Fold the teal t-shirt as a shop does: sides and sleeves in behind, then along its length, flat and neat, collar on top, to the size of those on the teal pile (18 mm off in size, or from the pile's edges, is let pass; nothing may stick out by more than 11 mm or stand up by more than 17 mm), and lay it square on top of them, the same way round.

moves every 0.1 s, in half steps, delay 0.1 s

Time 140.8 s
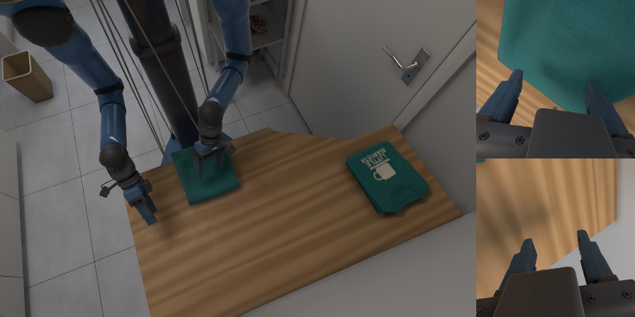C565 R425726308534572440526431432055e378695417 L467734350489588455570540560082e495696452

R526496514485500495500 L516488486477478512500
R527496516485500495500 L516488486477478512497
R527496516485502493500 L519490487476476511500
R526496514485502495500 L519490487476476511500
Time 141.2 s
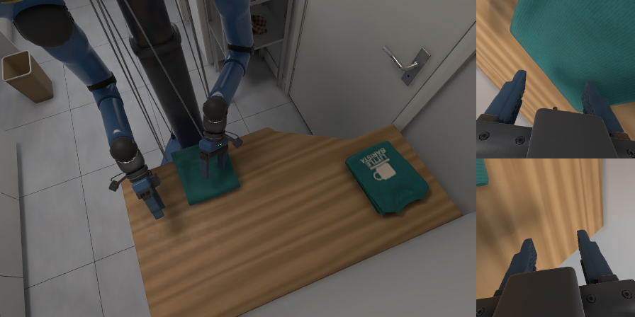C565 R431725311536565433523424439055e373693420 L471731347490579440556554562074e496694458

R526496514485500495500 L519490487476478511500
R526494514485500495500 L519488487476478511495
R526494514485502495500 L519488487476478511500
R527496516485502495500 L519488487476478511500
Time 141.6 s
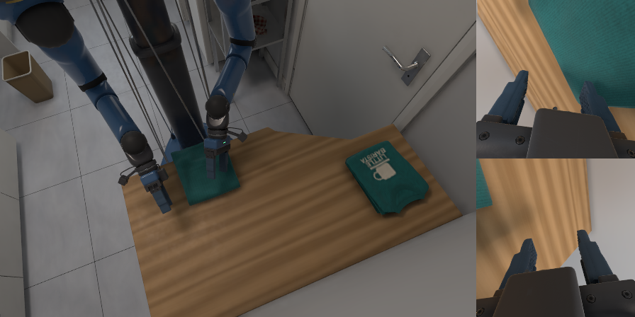C565 R436724314538555426519417448055e365691420 L475729344496566425540570560069e499691465

R525496517485500495500 L519490489478478510500
R524496515485500495500 L518488490479478512495
R524496513488500496500 L518488490479478512500
R524494513488500496500 L518490490480480509500
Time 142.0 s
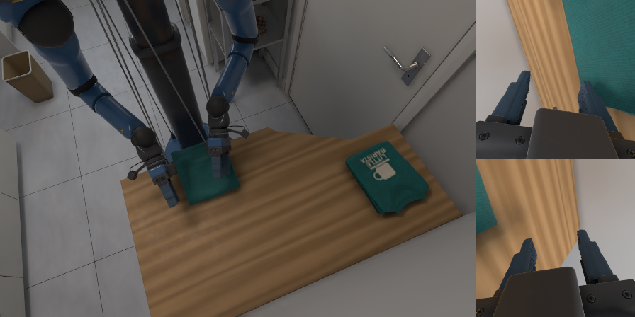C565 R442723317540545420516411458055e358690416 L479726342504553415524582552064e501690467

R521496512487502494500 L518490491480480509500
R521496512487500494500 L518490491480480509496
R519496512488500496500 L516490492482482509500
R519496512489502498500 L514490493482484509500
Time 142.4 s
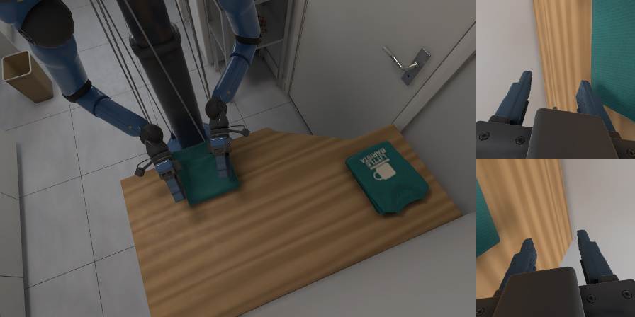C565 R447722320541534416512406468055e355691409 L483724340515539409510591540060e504690466

R519496510490500497500 L514490493482484509500
R517496511490500495500 L514492493484484508497
R514496510490500497500 L513492493486486507500
R516496509492500496500 L511492496487488507500
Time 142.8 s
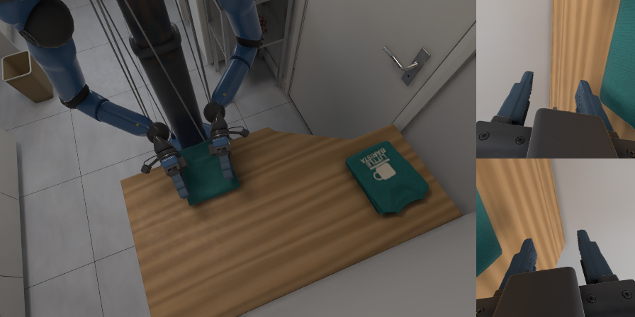C565 R451721323542527413509404475055e354692404 L486722338524528407501596529057e505691464

R513498508492500496500 L511494496489488506500
R512496509493500498500 L511494496489488506500
R511496507495500498500 L509494497489490506500
R508498506495500498500 L508496497491492503497
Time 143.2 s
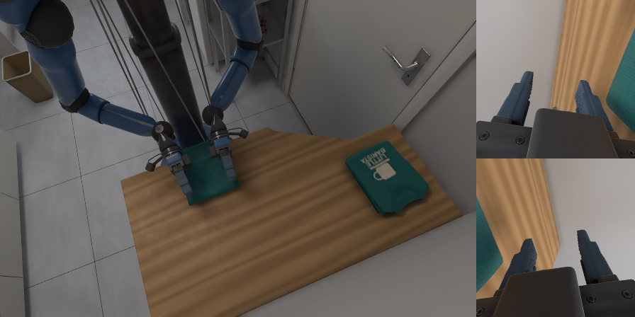C565 R454720325542521412507402480055e355692401 L488721337530522407494598521057e505691462

R505500502 L504496499494496502497
L500498500498498501497
L500500500500500500497
hold
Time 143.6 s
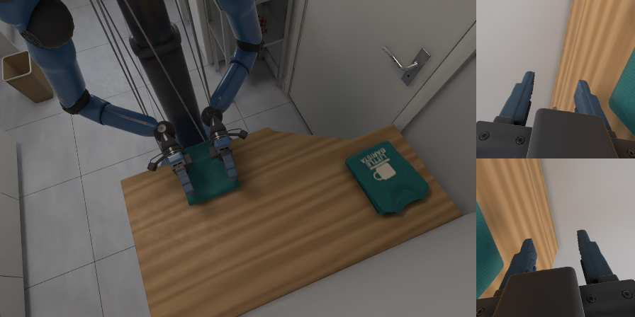C565 R455720325542520411507402481055e355693401 L489721337532519407493598518054e505692461

hold
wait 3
B494499501
B482498502
B469498503
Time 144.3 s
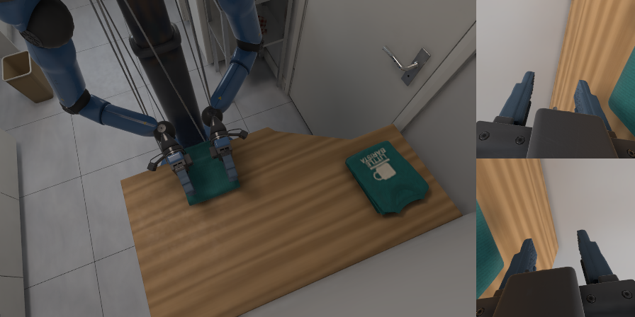C565 R455721325542520412507402481055e355693401 L489721337532520407493598518054e504692462

R495494510 B458497504
B448495505
B441494506
B439495506
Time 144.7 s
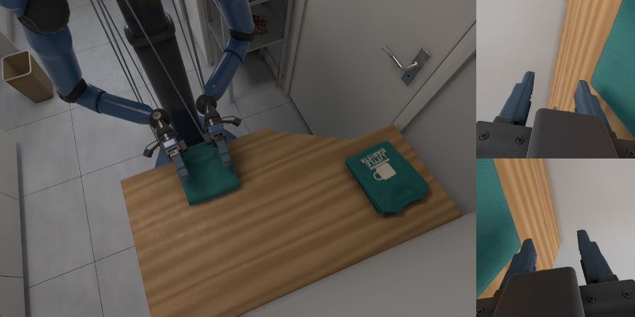C565 R447720345543520412507402481055e344693422 L481721357533520408492598518054e493692485

B439495506
B440495506
B445495506
B452496505
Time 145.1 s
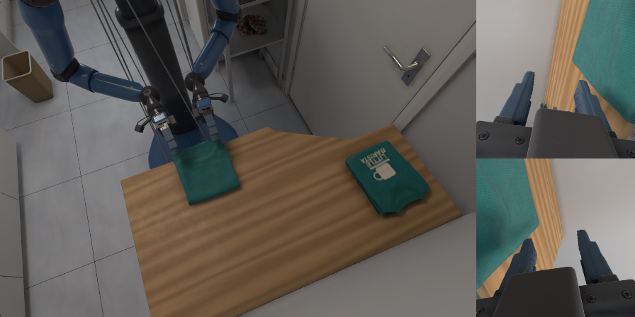C565 R437720367545520413507402482055e336693439 L471721380535520408492598518054e483692505

B461496504
B471497503
B484499501
hold
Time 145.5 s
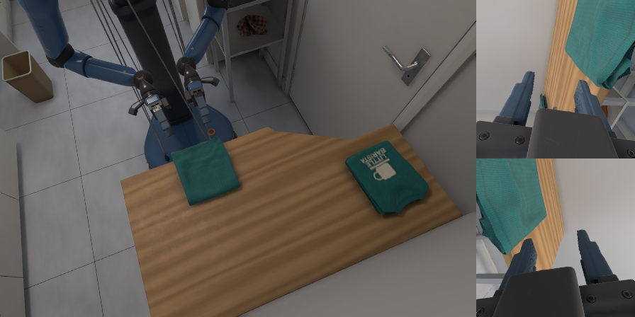C565 R429720385546519413507402482055e327693455 L463720398536519409492598518054e473692523

hold
hold
hold
hold
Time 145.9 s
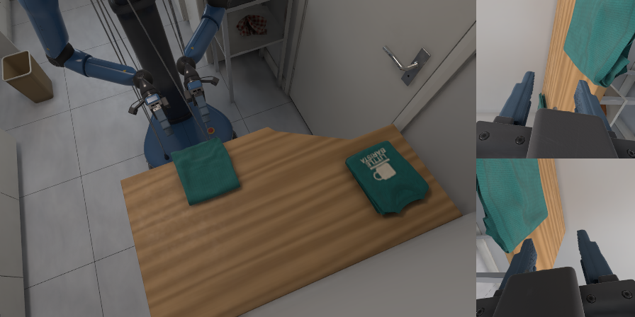C565 R430721383546520414508402481055e327693455 L464721397536520409492598518054e474692523

hold
hold
hold
hold
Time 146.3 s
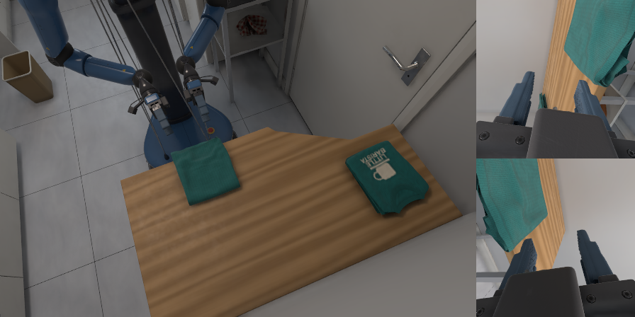C565 R429720385546520413507402482055e327693455 L463720398536519409492598518054e474692523

hold
R498506501497500499500 L501506502497498499500
R497514503495500498503 L501514504495498498503
R496520501492500496500 L501520504492496496500
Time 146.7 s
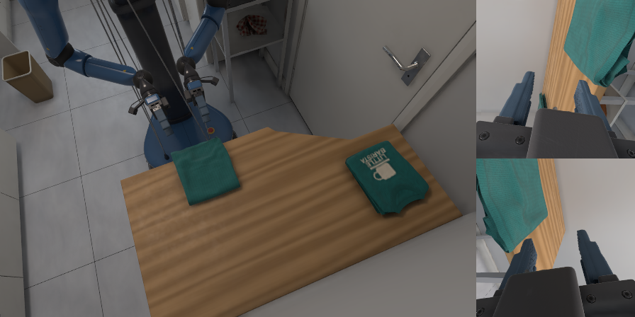C565 R430721384546519413507402482055e327693455 L463721398536519409492598517054e474692523

R496522501490500497504 L501522504490496495505
R496526501488498496500 L501526504490496495500
R496530501487498494500 L503528503490494495507
R494534502487500494500 L501530504487494494500
